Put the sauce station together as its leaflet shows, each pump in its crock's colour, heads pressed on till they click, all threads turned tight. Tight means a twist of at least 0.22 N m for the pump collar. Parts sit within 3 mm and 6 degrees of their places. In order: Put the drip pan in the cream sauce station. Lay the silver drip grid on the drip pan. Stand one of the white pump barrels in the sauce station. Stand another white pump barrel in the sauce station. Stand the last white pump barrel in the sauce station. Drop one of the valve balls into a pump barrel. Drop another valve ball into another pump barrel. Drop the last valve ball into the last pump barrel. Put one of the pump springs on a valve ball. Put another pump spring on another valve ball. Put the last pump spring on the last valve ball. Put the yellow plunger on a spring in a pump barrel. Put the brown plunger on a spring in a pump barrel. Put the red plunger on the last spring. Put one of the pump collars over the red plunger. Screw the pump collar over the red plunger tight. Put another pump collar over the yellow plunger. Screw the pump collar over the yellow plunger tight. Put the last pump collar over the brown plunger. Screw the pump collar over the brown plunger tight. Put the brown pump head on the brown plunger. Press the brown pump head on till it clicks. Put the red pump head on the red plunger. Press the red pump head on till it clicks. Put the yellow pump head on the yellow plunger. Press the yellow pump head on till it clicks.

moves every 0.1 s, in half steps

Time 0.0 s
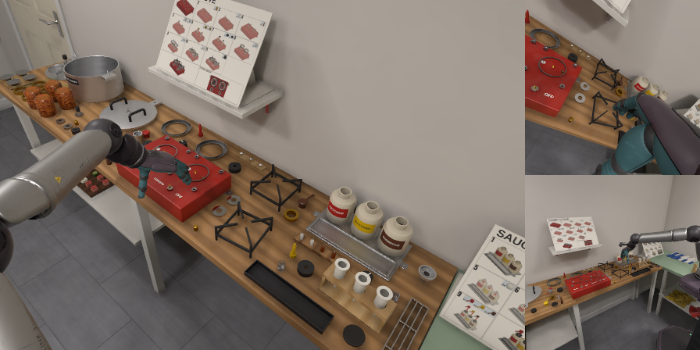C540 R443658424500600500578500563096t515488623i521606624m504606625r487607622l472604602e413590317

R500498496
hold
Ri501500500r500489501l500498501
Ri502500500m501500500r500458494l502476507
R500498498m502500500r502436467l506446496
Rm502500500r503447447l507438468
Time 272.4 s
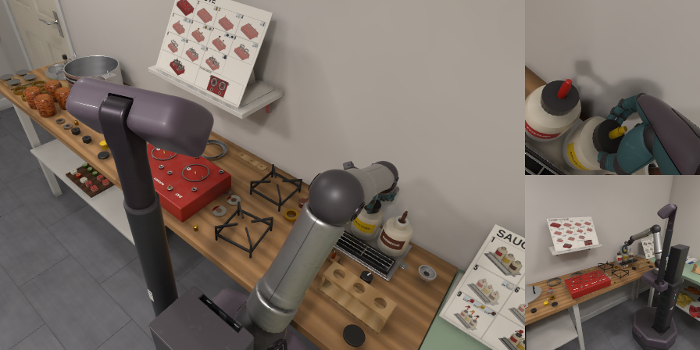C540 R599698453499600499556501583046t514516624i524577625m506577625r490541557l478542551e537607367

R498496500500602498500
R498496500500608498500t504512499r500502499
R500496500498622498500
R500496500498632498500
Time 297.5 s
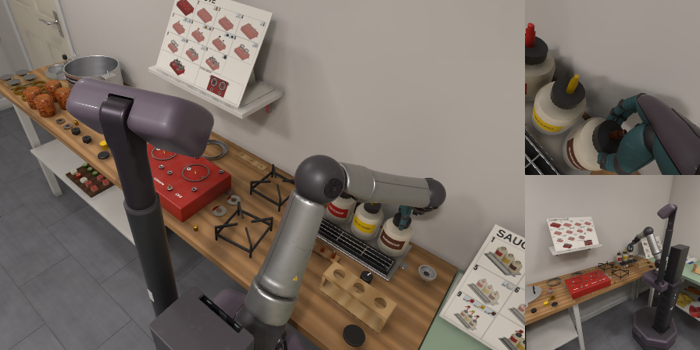C540 R618697437499600499549502587046t514516624i524576626m506577625r490543556l478542551e532612383

R498500498500634498500t503508499i500498499
R500500498500632498500t503506499m500497499r500499501l500500501e375576632
R500498500500634496500t502505499m500497499r500499502
R498496500498634496500t502509499i499495500m500495499l501499502
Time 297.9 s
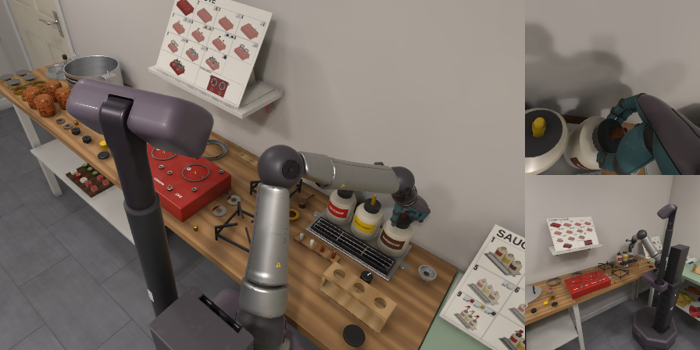C540 R619697437497600500594502533047t516516624i524577625m506578625r490542557l478542552e514620400

R498494502498624494500t501512499i499494500m500494499l501500500
R498494502498602496500t501508500i499496500m500496500r500500499
R498496500498568496500t500501500i500499500m500499500r500500499l500501499
R500498500498522498500t501498500i500502500m500501500l499500500
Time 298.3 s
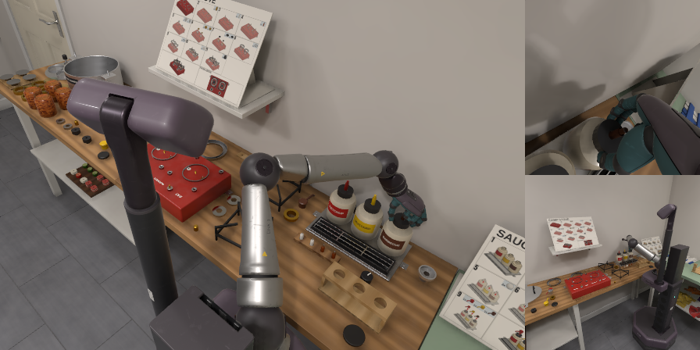C540 R618697437499600501597501475047t515516625i524577625m506578626r490542557l478542552e506639417

R500498498500460500500t501496499i500504499m500503499e500460474
R500500498500406500500t501495499i500505499m500504499
R500500496500376500500t500496500i500503500
R500500496500366498500i500502500r500500502l501500501
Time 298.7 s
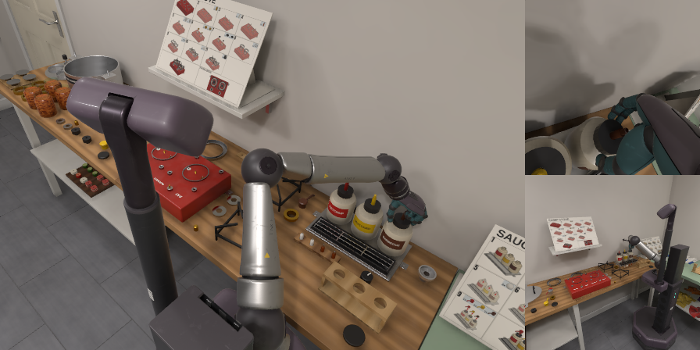C540 R618697437499600500600501500055t515512624i524582625m506581625r490542557l477542552e508628409

R500498498500368498500m500501500r500497503l501499503e609380343
R498494500502370496500i500501500r500498506
R498490500504366496500r500500504l501498505e618454387
R500488500504358496500r500500503l500500503e620488420
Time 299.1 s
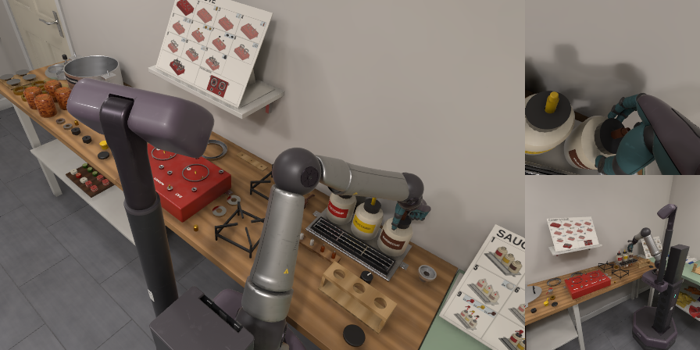C540 R618698437498600498576502565058t515510624i524583625m506583625r490540561l478541555e526612387

R502490500504350498500r500500502l500500502e625518454
R502492500504346498500r500500502l500500502e630542478
R502494498506344500500r500500502e633564495
R500496496504344502500r500500502
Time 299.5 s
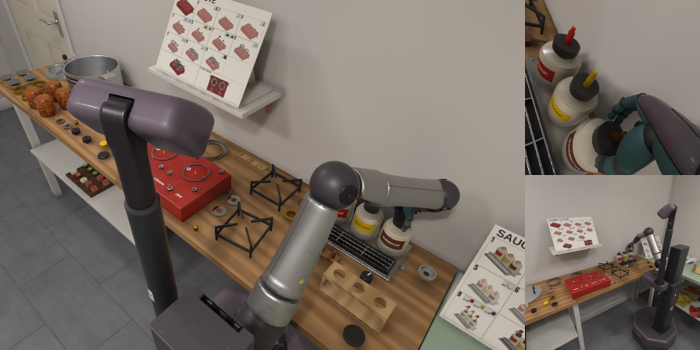C540 R618697438501600498497502600058t515510624i524583625m506583625r490540564l478540558e545616382

R501498492504356502500
R501500492502374504500r500500501l501499501
R501500492502406504500t500505500i500494500m500495500
R498500494500442502500
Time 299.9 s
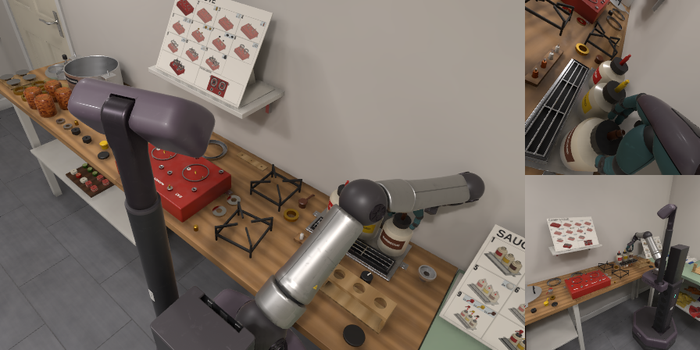C540 R619697438501600500432500573057t515511624i524582625m506582625r490540566l479539560e561630384

Rt500505500
Rt500501500i500500501m500500501
Rt500504500i500499500m500499500r500500499l500500499
Rt500509499i499497500m500497499r500500497l500500497
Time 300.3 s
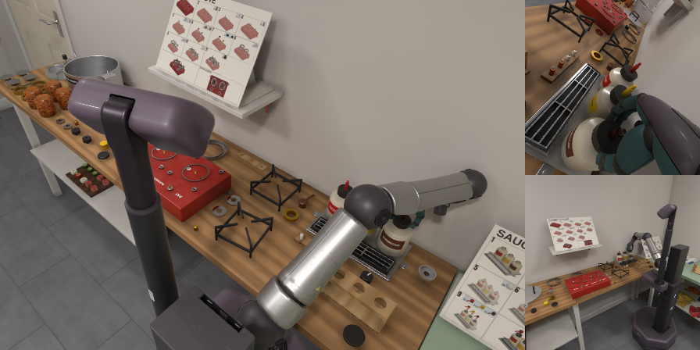C540 R619697437500600500424500565050t515514624i524578626m506579625r490540566l479539560e564632385

Rt500512499i499495499m500495499l501500497
Rr500500497
Rt501512498i500494499m500494499r500500497l501501497
R498498500500524500500
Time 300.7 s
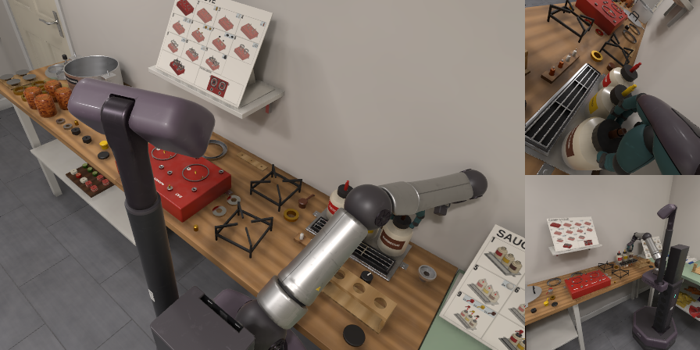C540 R619697437500600500424500565046t515516624i524577625m506577625r490540562l479539556e564632385

R498498500500570500500r500500497e451448489
R498498500500612500500r500501497l500500498
R498498498500638500500l500500498
R498498498502650500500e381412484
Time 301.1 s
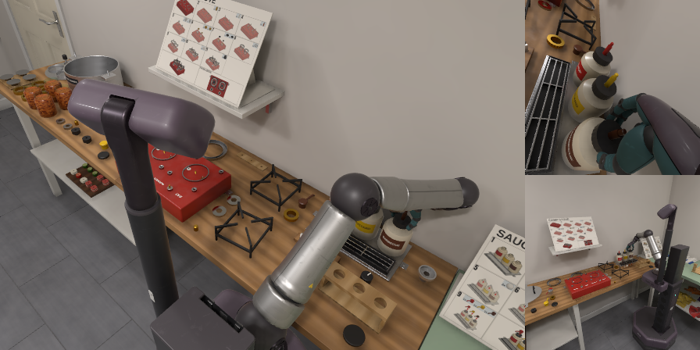C540 R619697437500600499470501595046t515515624i524576625m506576625r490541559l479540553e554623382

R498498498502654500500r500501498l500501498
R498498498502652500500
R498498498500646498500
R498498498500638498500r499501499l500501499e379486548
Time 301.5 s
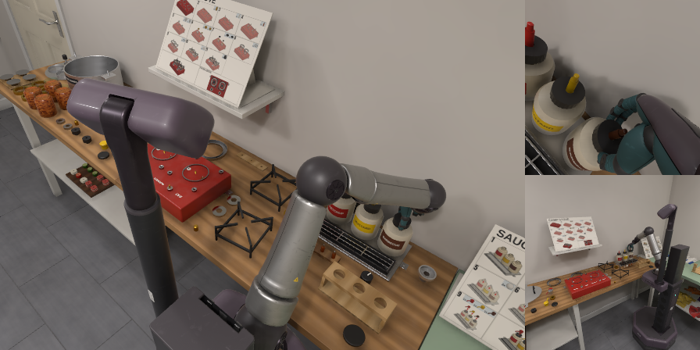C540 R619697437499600499549501587046t514516624i524576625m506576625r490541557l478541551e535612382

R498498498500634498500
R498500498500630498500
R498498500500632498500e376592644
R498496500498634498500
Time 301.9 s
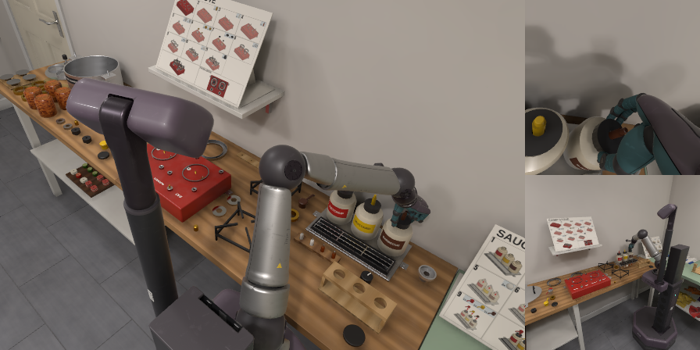C540 R619698437498600501591502542046t514516624i524576625m506577625r490542556l478542551e517617396

R498494502498630496500
R498494502496618496500t503511499r500501499
R498496502498588496500t501505500i499497500m500498500
R498498500498554498500t501500500i500501500m500500499r500499500
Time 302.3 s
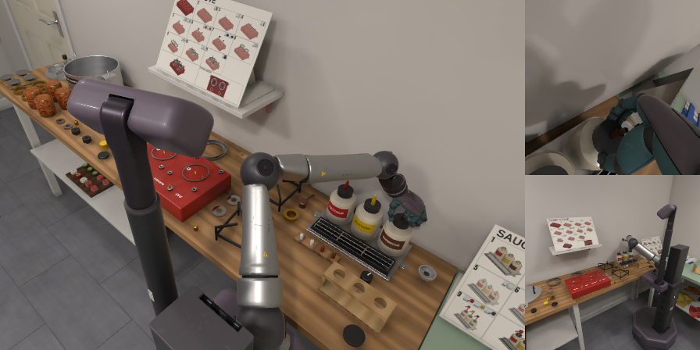C540 R619697437500600501597501475047t514516624i524577625m506577625r490543556l478542551e506637416

R498498500498496500500t500498500i500503500m500502500r500499500
R498500498498436500500t501496500i500504500m500504500e507432452
R500500498500390500500t500495500i500504500m500504500
R500502496500370500500t500496500
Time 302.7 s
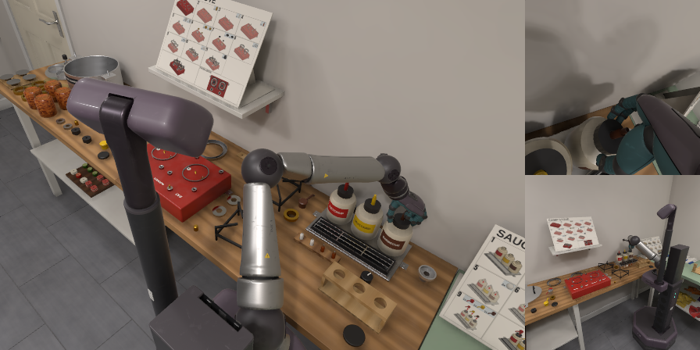C540 R618698437498600500600502506055t514512624i524581625m506582625r490542556l478542551e507631412

R500500496500366498500t500498500i500502500r500500503l500499501
R498496498502368496500m500501500r500499503l501498505e614396347
R498490500502368496500i500501500r500499507l500499504
R498488500504364496500r500499506l501498504
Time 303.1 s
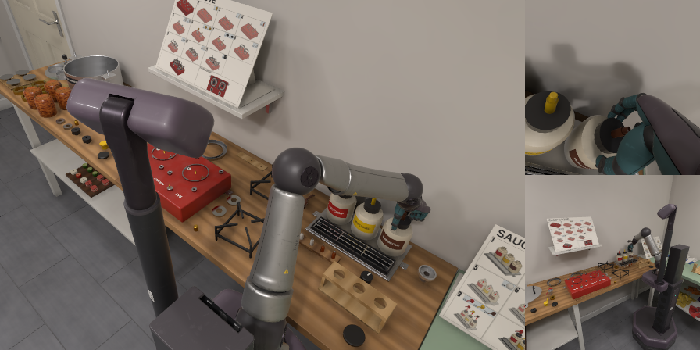C540 R618699437498600499571502570058t514510624i524582625m506583625r490541561l478540555e523613389

R500488500504360496500l501499504
R502490500504354498500l501499504e623526462
R502494500504348500500r500500502e627552488
R502496498504346500500r500500502
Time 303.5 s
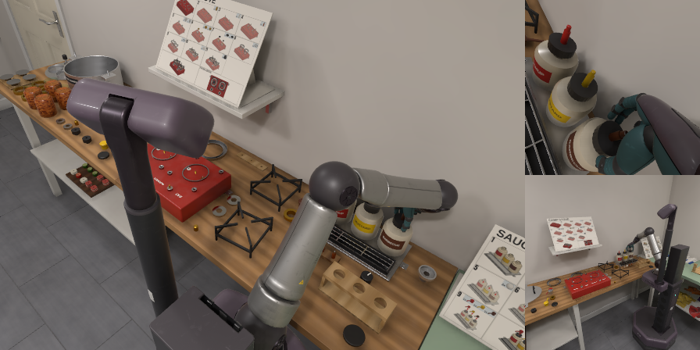C540 R618697438500600498512502599058t514510624i524583625m506583625r490540564l479539559e542614380

R500498496504346502500l500500501
R501498492504360502500i499501500
R501500492502380504500t500505500i499496500m500497500
R501500492500416504500t500506500i500494500m500495500e565574524
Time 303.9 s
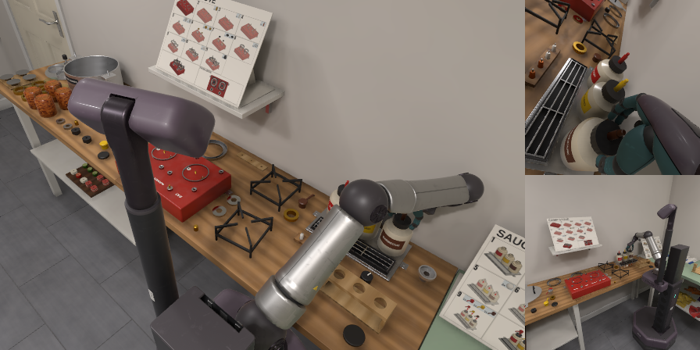C540 R619697438501600500439500579057t515511624i524583625m506582625r490540566l478539560e560627382

R498500494500452502500i500495500
R498500496t501500500i500500501m500499500
Rt500503500i500499500r500500499
Rt501508500i500497500m500498500r500500497l501501498
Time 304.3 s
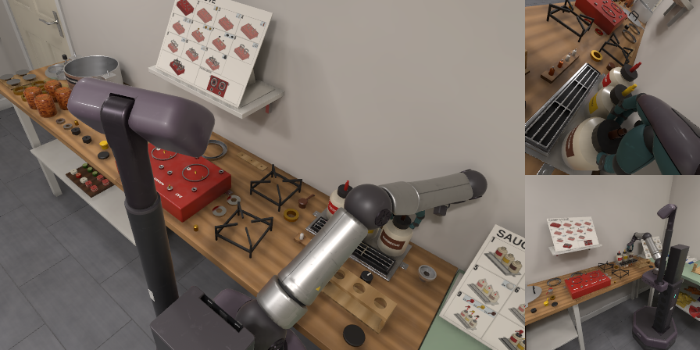C540 R619697437500600500424500565050t515514624i524578626m506579625r490540566l478539560e564632384

Rt501512499i500494499m500495499
Rr500500497l501501497
Rt500512498i499493499m500495499r500500497l501500497
R498498500500504500500
R498498500500538500500r500500497l500500498
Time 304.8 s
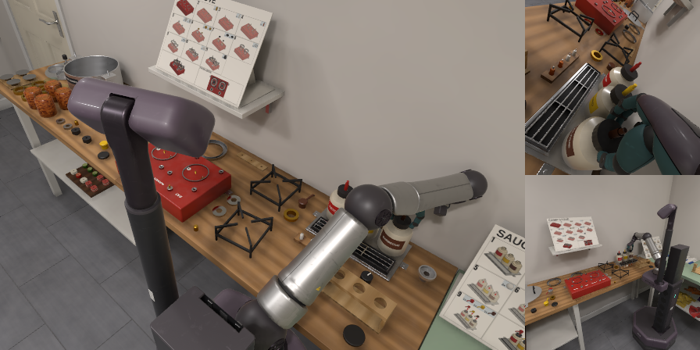C540 R619697437500600500424500565046t515517624i524577625m506577625r490540561l479540556e564632385

R498498500500582500500r500500497l500500498
R498498500500622500500l500500498
R498498500500642500500r500501497l500501498e389408477
R498498498502652500500
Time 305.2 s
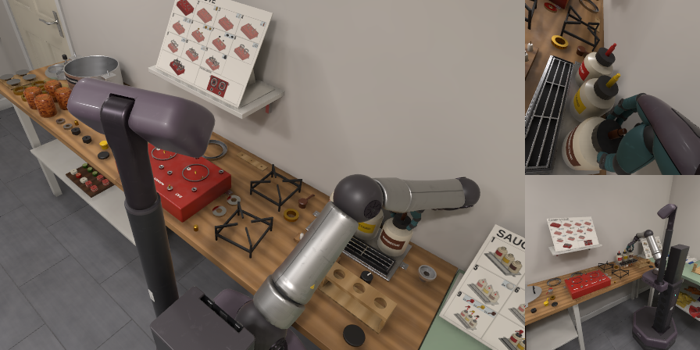C540 R619697437500600499457500590046t515516624i524577625m506576625r490540559l479540553e553621381

R498498498502654500500
R498498498502650498500t502513499i499495500m500497500r500501499l500501498e373448508
R498498498500644498500
R498500498500638498500
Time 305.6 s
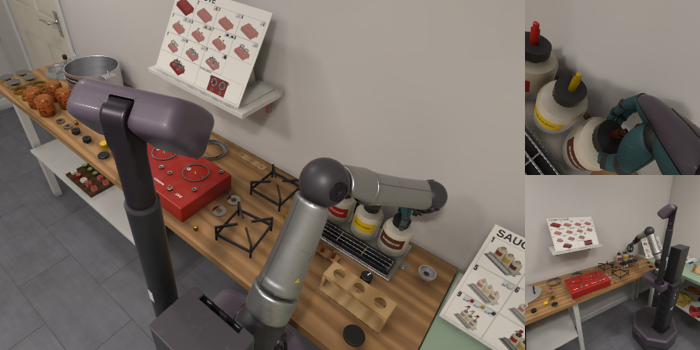C540 R619698437499600499546501589046t514516624i524577625m506577625r490542557l478541551e534612381

R498500498500632498500r499501499e378524592
R498500500500630498500t503510499i499495499m500497499
R498500500498632498500t503508499i500496499
R498496500498634498500t502506499i500497499m500498499r500501501l500500501
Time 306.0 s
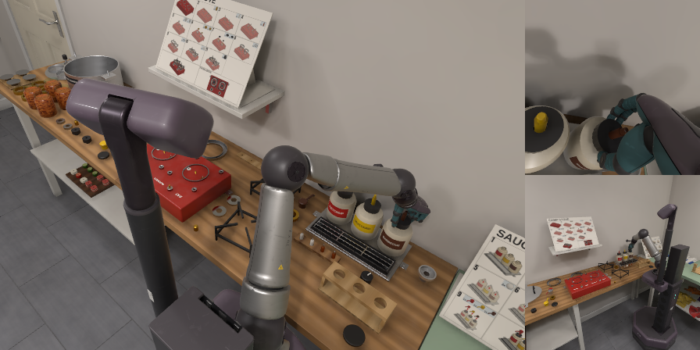C540 R619698437498600501593502537046t515516624i524577625m506577625r490542556l478541551e516618397

R498496502498626496500t502509499i499495500m500497500r500500501e422650645
R498494502498612496500i499495500
R498496502498578496500t501504500i500498500m500499500r500500499
R498498500498540498500t501499500i500501500m500501500r500500499l500500499
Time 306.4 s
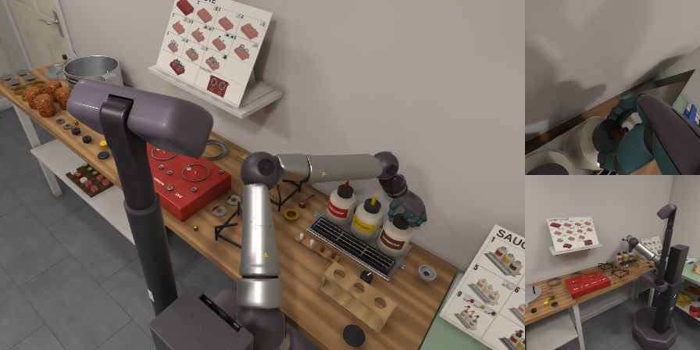C540 R618698437499600501597501476047t514516624i524578626m506578625r490542557l478541552e506638416

R500498500498476500500t501497500i500503500m500503500
R500500498498420500500t501495500i500505500m500505500
R500500496500382500500
R498502496500368500500t500496500m500502500r500499501l501500501e578354353
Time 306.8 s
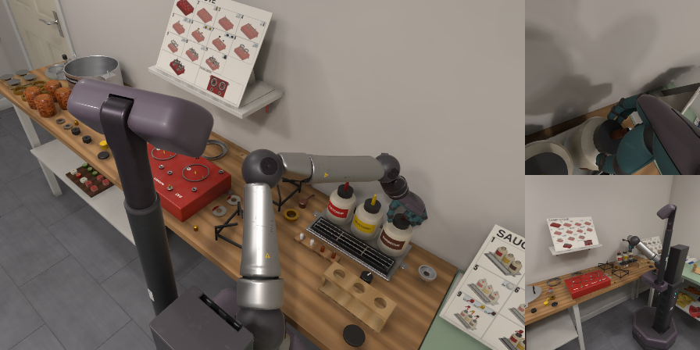C540 R619698437499600500600501494054t515513624i524581626m506581625r490542556l477541551e508629409

R498498496500366498500t500498500r500497503
R498494500502368496500r500498506l501498505
R500490500502368496500m500501500l500499503e618446375
R500488500504364496500l501498506e618480410
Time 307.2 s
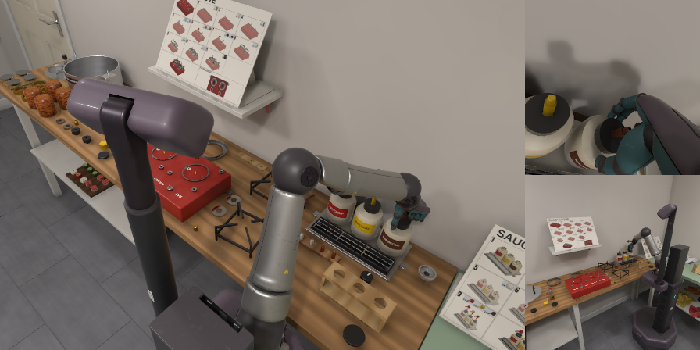C540 R618699437498600499580502560058t515510624i524583626m506583625r490540560l478540554e526612386

R500490500504358496500r500500502e618510444
R502492500506352498500r500500502l501499504e624534468
R502494498506348500500r500500502e629556490
R502496498504344502500r500500502
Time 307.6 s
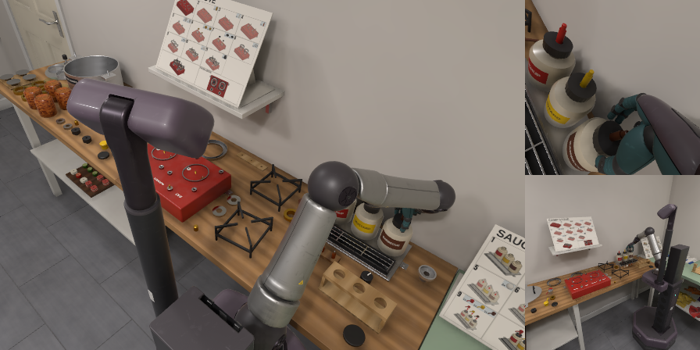C540 R618698438500600499506501600058t515510624i524583626m506583625r490540564l479539559e543615380

R500498494502348502500r500500502l500500501
R500500494502364502500
R501500492502390502500i500495500m500495500
R499500492502428502500
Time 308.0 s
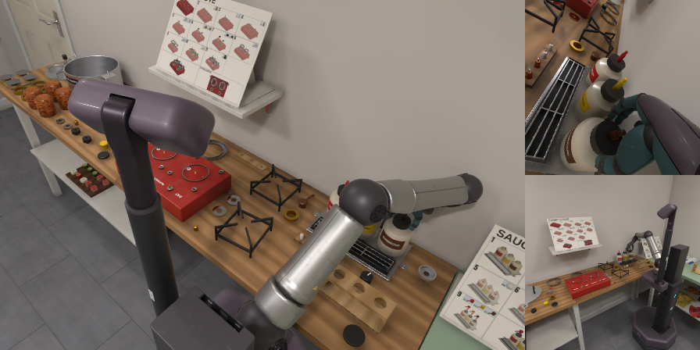C540 R619697438501600500436501577058t515510624i524582626m506583625r490540566l479539560e561628382

R498500494500462502500i500495500m500495500
Rt500503500i499499500m500499500
Rt500508500i499498500m500498500r500500499l500500499
Rt500505500i500498500m500498500r500500501l501500500
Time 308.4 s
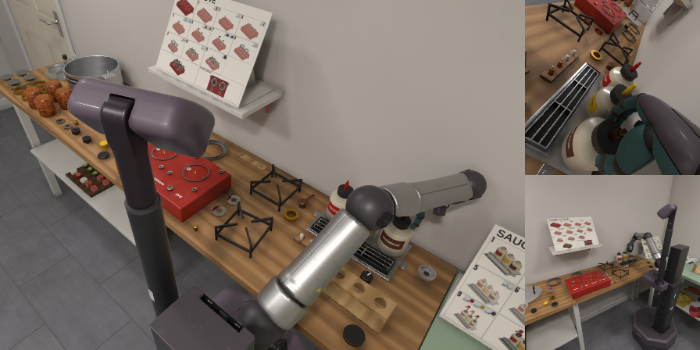C540 R618698437500600500424500565051t515512624i523578626m506578625r490540566l479539560e564632383

Rt500505500
Ri500498500r500501500
Rt500507499i499496499m500497499r500501498l500501498
R498500498500510500500t501513499i499493499m500494499r500500497l500500497
R498500498500550500500t501520496i499489498m500491497r500500497
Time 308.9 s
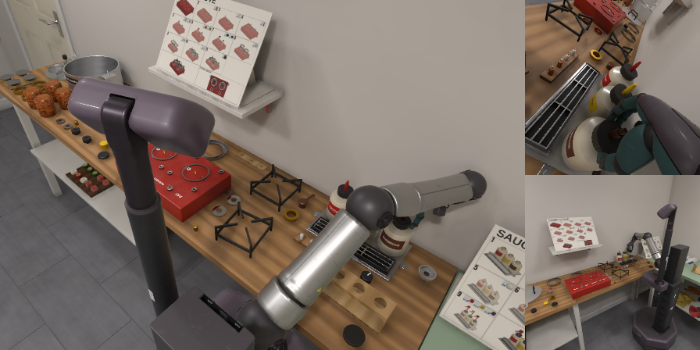C540 R619698437500600500425500566047t515515624i523577625m506576625r490541564l479539558e564632383

R498498498500596500500t502522496i499489498m500491498r500500497l501500497e431428481
R498498498500630500500t502524495i499486498m500489497r500500497
R498498498500646500500r500500497l501501498
R498498498502652500500r500500497l500500498
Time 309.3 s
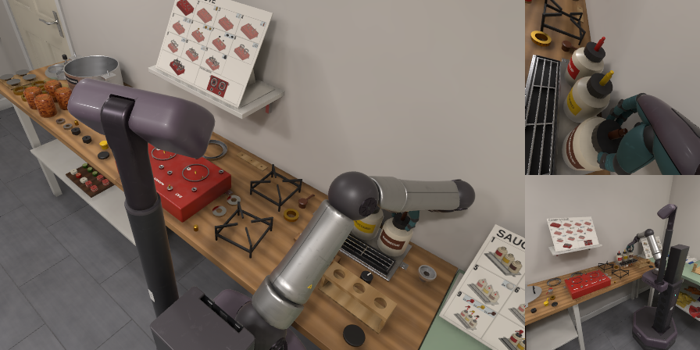C540 R619698437500600499483501598045t514516624i524575625m506575625r490540560l479540555e552620380

R498498498502654498500t503524495l500500498e372434498
R498498498502648498500t504524495i498488498r500501497l500500498
R496500498500642498500
R496500498500636500500e379500570
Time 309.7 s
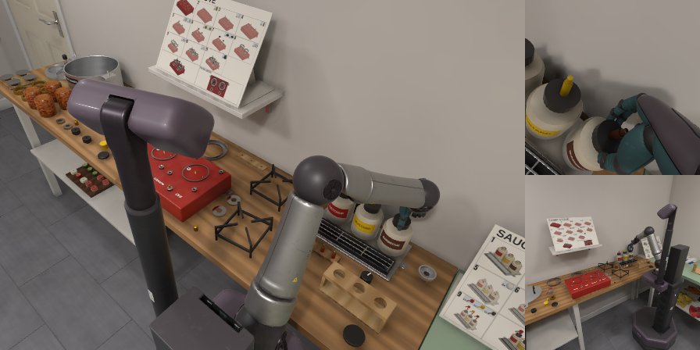C540 R619698437499600500551501586045t514516624i524575626m506575625r490541558l479540553e533611381

R496500498500632498500r500501499l500501499
R498498500500618498500
R496496500500596496500
R498496502498574498500t504523495i499486497r499501499l500501499
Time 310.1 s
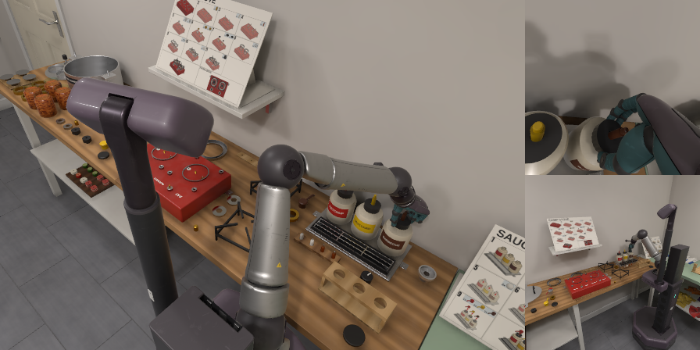C540 R619698437499600501593501537045t514516624i524576626m506575625r490542557l479541552e516617396

R498496502498560498500
R498496502498554500500
R498496502498552498500e463572570
R498496502500552500500
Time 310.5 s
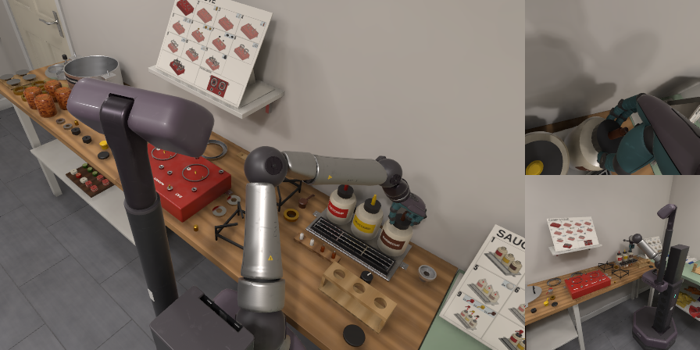C540 R619698437500600501600500503045t514516624i524576625m506575625r490542556l478542551e509626407

R498496502500552500500
R498496502500550500500
R498496502498548500500
R498496500498540500500t507524495m499488497r500501499
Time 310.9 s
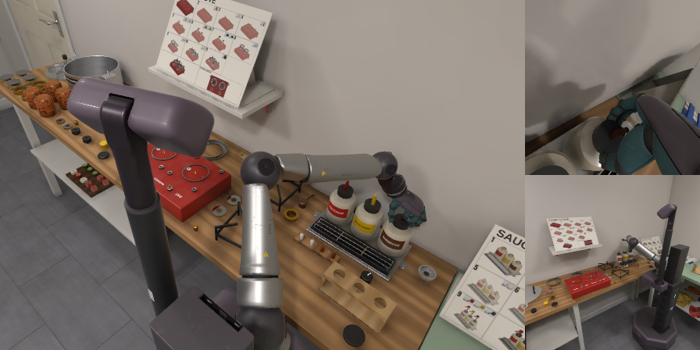C540 R619698437500600501597500476045t511517624i525575625m507576625r490542556l478542551e506636415

hold
Rt511523496
hold
R500498496500500500500
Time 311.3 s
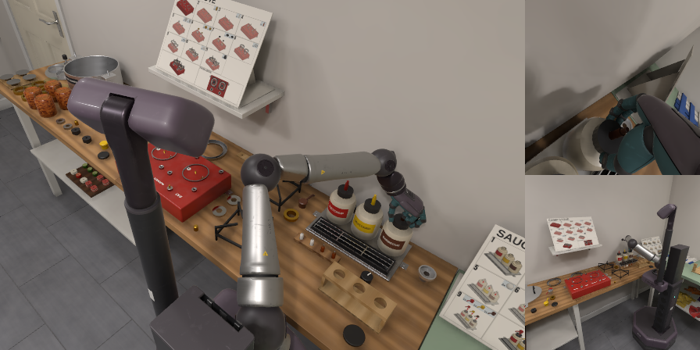C540 R619698437500600500595500469045t511517624i525575625m507576625r490543556l478542551e506640417

Rt512524495
hold
hold
Rt513524495i497487498
Rt512522496i497488498m499489497
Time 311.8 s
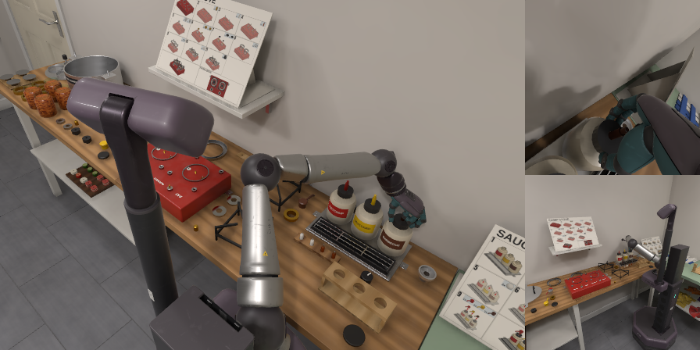C540 R619698437500600500596500471045t512516624i525575625m507576625r490543556l478542551e506639417

Rt505510499i499495499m500495499
Rt499500500i501500500m500501500
Rt499497500i501503500m500503500
Rt500496500i500504500m500504500
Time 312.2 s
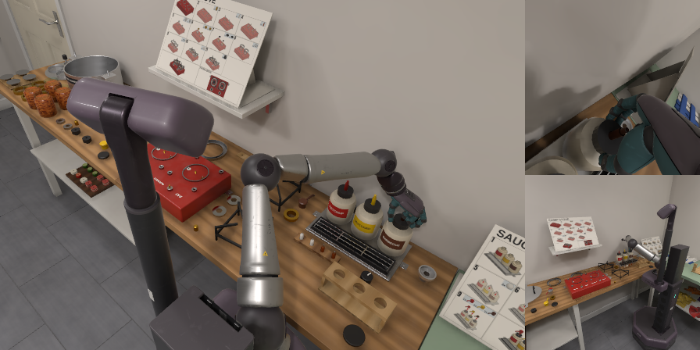C540 R619698437500600500595500470049t511514624i525577626m507578625r490543556l478542551e506639417

Rt502492500i499509500m500508500r500499502l500499501
Rt503494500i499507500m500506500r500498506l501498505
Rt503497500i499504500r500499505l500499504
Rr500497505l500499503
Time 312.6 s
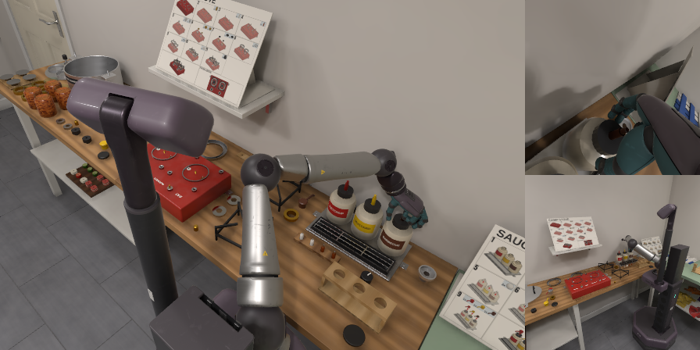C540 R619698437500600500595500470062t514508624i524585626m507585625r490541561l478540555e506639417

Rt501501500r500498504l500500502
hold
Rl501500502
R502500496r500500502
Rr500501502l500500502
